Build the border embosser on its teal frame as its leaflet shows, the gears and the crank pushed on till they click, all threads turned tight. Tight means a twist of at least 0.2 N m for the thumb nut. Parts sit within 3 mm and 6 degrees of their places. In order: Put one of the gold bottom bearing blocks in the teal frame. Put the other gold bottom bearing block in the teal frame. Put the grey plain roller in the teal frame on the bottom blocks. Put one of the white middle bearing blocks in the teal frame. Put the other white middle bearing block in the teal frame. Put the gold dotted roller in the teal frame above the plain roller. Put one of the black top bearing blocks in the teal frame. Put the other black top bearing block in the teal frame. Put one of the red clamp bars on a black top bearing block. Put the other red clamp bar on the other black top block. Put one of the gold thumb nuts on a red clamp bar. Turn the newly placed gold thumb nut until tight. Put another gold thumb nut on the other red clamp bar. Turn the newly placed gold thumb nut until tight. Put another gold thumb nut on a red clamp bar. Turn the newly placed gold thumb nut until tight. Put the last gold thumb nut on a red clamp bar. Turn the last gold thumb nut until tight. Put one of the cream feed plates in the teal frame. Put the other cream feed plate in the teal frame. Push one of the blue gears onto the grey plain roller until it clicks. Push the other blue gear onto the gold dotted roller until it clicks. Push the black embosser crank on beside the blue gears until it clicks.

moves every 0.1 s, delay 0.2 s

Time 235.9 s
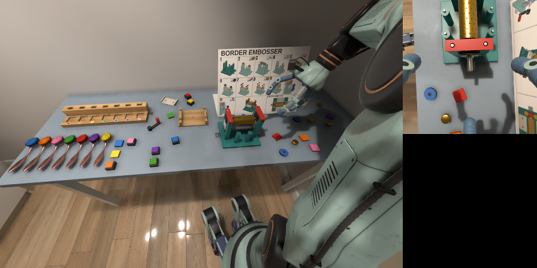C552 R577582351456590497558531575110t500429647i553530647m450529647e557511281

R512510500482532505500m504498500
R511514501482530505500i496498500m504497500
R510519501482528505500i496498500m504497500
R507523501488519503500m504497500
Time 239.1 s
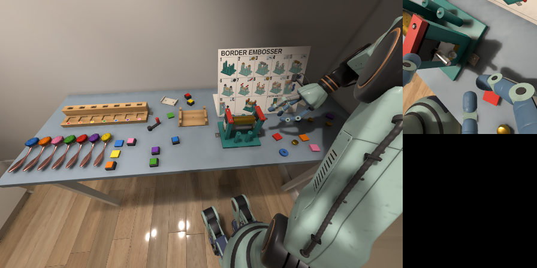C552 R584598351443582496582557507050t500429647i514508647m490506647e567517290

Ri496497500m504497500
Ri496497500
Ri495497499
Rt500513500i495498497m506497497
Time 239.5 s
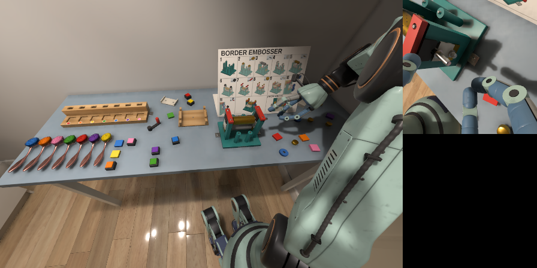C552 R584598351443582496582557507041t500429647i508504648m494502647e567517290

Ri496498499m502500499
R497504500t500513499
R493509499t500509499
R489508499t500507500i496499499
R487504499t500506500
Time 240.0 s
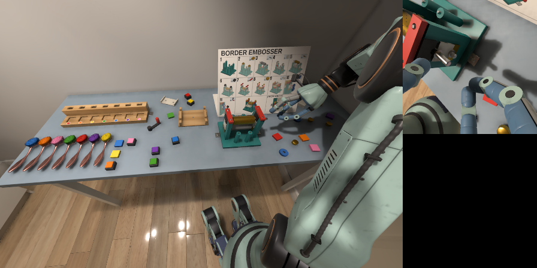C552 R582600351443582496582557507031t500444646i507503648m494502647e566516290

R487501499t500505500
R488501499t500505500
R491500499t500505500
R493500499t500505500
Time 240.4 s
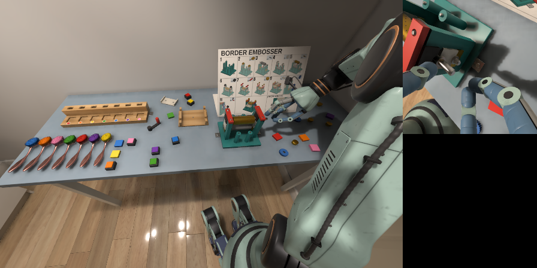C552 R577601351443582496582557507026t500450646i507503648m494502648e564515289

R495500499t500505500
R496500500t500505500
R497500500t500505500
R498500500t500505500
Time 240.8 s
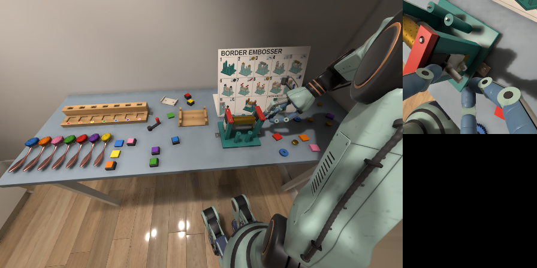C552 R574601350443582496582557507022t500457647i507503648m494502648e562515288

R499500500t500505500
Rt500505500
Rt500505500
Rt500505500
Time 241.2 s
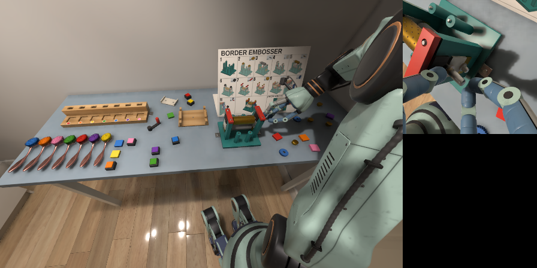C552 R574601350443582496582557507018t500463647i507503648m494502648e562515288

Rt500505500
Rt500505500
Rt500505500
Rt500505500
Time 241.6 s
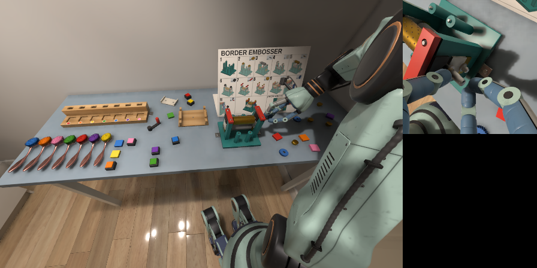C552 R574601350443582496582557507014t500468647i507503648m494502648e562515288

Rt500505500
Rt500505500
Rt500505500
Rt500505500
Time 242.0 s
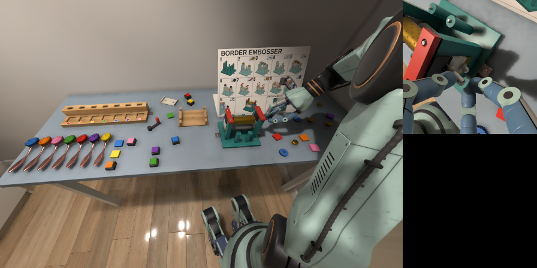C552 R574601350443582496582557507010t500475647i507503648m494502648e562515288

Rt500503500
Rt500503498i493497496m507498496
Rt500505497i490495494m510496494
hold
Ri490496495m510497495
hold
Rm509499496
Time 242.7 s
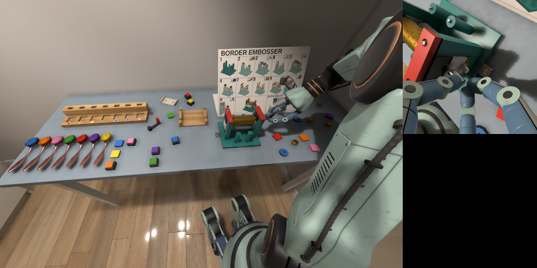C552 R574601350443582496582557507005t500481645i506500646m494498646e562515288

Rt500502500i491498496
Ri492498495
Rm508499496
hold
Rt500502499
Ri493498496m507499496
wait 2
Ri493499496
Ri494499496m506500496
R501501500
R503500500m506500497
R505500501m505500497
R506500501i495499497
R506500500
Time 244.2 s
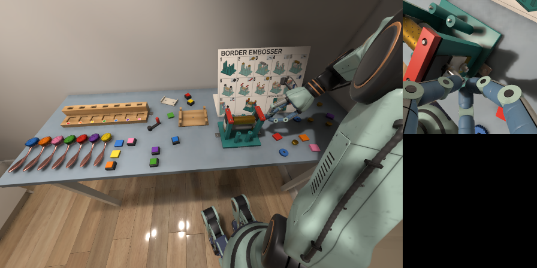C552 R575601350443582496582557507004t500482645i506499645m494498645e563515288

R507500500
R505500501t500501500i495498497m506499497
Rt500498502i504504502m496505502
Rt500500502i503503502m497504502
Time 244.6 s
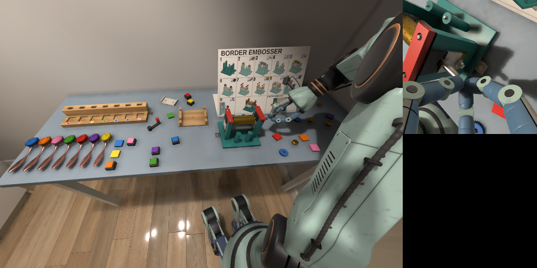C552 R577601351443582496582557507004t500483644i506499645m494498644e564515289

Rt500501502
Rt500504501i500501501m500501501
Rt500505500i498500500
Rt500506500m502500500
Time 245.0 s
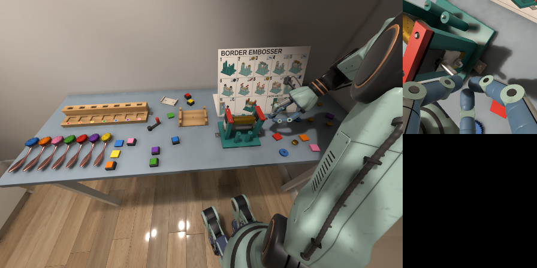C552 R578601351443582496582557507007t500483647i509502647m491501646e564515289

Rt500506500i501502500m499503500
Rt500505500i501502500
Rt500506500m499502500
Rt500506500m499501500
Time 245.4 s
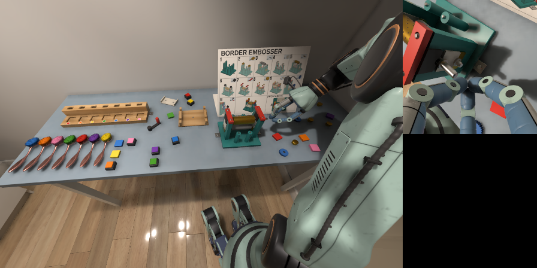C552 R578601351443582496582557507002t500490647i508503647m492503646e564515289

Rt500504497i494497497m505497497
Rt500507496i490494495m510494495
R498500499t500503498i494496498m506496498
R495500499i496497498
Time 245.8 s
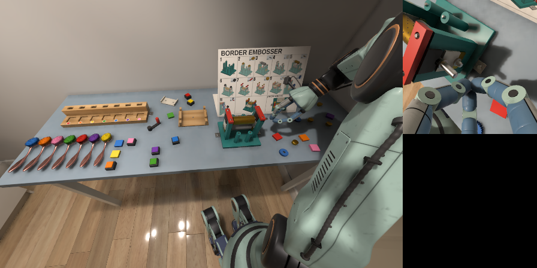C552 R578601351443582496582557507000t500493646i507504646m493504646e564515289

R494501499t500503498
R494501499500500499500
R495500499m504498498
R496500500
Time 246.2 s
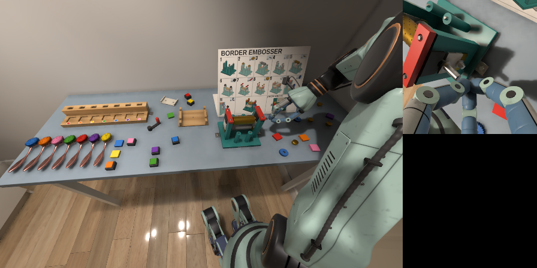C552 R575601350444583496582556507000t500493647i507504647m493503646e562515288

R497500500
hold
hold
hold
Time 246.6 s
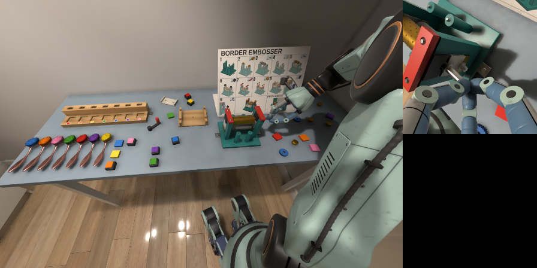C552 R574601350444583496583556507000t500493646i507504647m493503646e562514287

hold
R506500500
R513500501
R518500502
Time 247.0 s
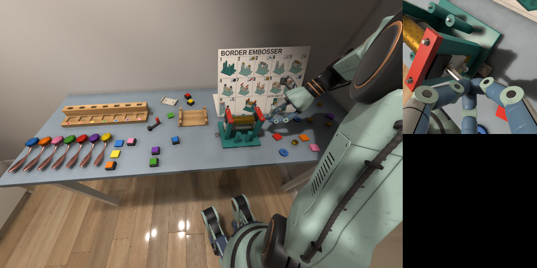C552 R574601350444583496583556507000t500493646i507504647m493503646e562515288

R518500502
R515500501
R511499500500499500500
R507492500502497499500t500497499i502501499m498501499
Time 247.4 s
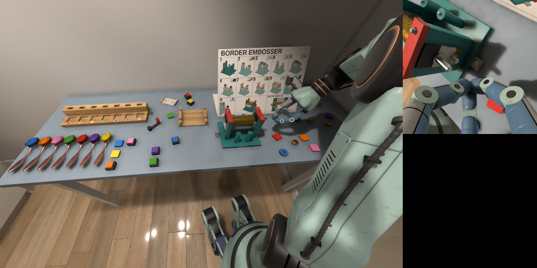C552 R582601351444583496583556507000t500493646i507504647m493503646e566516290

R504485499505494498500t500486500i512507500m488507500
R504485496509486497500t500480500i518510500m482511500
R506490494513479496500t500482501i517510501
R508493493516473494500
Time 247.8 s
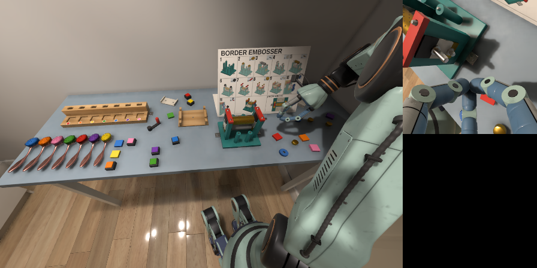C552 R585597350447584497582553520020t500481646i515508646m485508646e566515288

R509495492518468493500
R510496492518466492500i501501500
R510497492517466492500
R510498492515465492500
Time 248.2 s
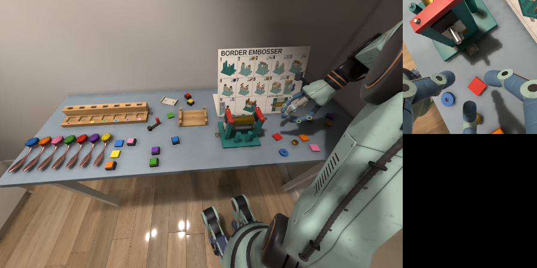C552 R589594347457590497566533567042t500471647i526515647m475514646e562513284

R510499492514464492500
R510500492513464492500
R510500491512463492500
R509500491511463492500
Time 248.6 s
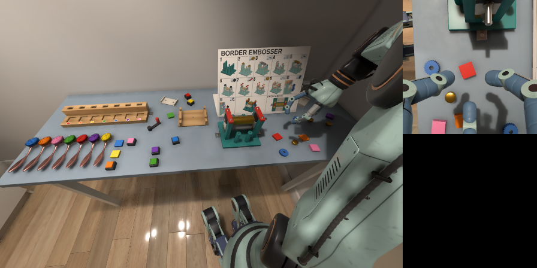C552 R594594343469595498523509597042t500471647i525515647m475514646e559510280

R509501492510463492500
R510502492508463492500
R510503492507463492500
R510506492506462491500
